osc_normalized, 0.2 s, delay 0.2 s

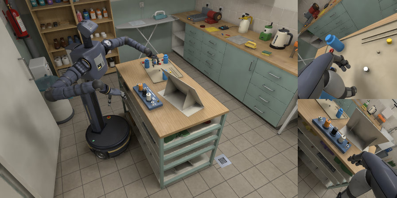R 432 -363 1093, 1 0 -100, 56 83 0, 96, tips 15 -12 123, 21 106 124, 4 106 125, -13 107 122, -28 104 102. L 482 504 922, 1 -1 -100, -44 -90 0, 49, tips 15 -15 125, 24 -79 125, 6 -78 125, -10 -40 66, -21 -39 59. Base. Camera 994 -1260 1930, -26 73 -63, 96 29 -5

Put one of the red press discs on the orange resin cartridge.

[0.000, 0.000, 0.000, 0.000, 0.000, 0.000, -1.00, 0.000, 0.000, 0.000, 0.000, 0.000, 0.000, 0.000, 0.000, 0.000, 0.000, 0.000, 0.000, 0.000, 0.000, 0.000, 0.014, 0.293, -0.039, -0.011, 0.001, 0.229, -0.03, 0.000, 0.000, 0.000, 0.000, 0.000, 0.000, 0.000, 0.000, 0.000, 0.000, 0.000, 0.000, 0.000, 0.000, 0.000, 0.000, 0.000, 0.000]
